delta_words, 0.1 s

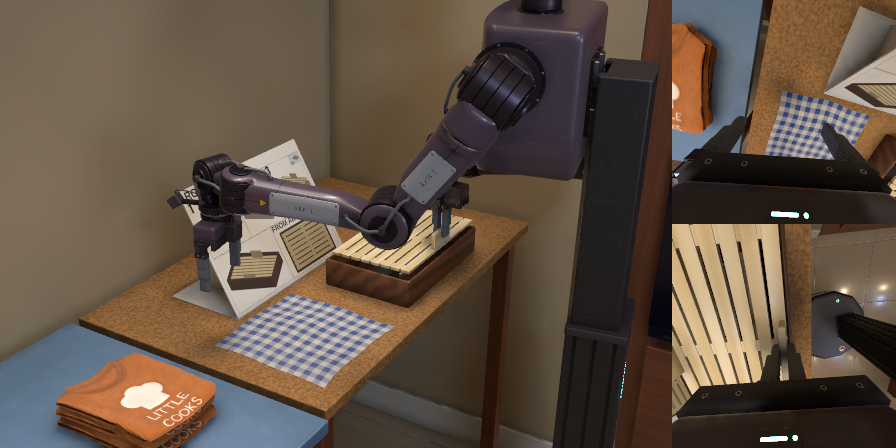R 240 884 1937, 0 100 0, 84 0 -54, 10. L -230 830 1622, 0 100 0, 38 0 93, 110. Base. Camera 1002, 0 41 91, 100 0 0

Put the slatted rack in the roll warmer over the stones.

R left 1 down 2 near 1 tipleft 1 close 10 L right 0 B500500500
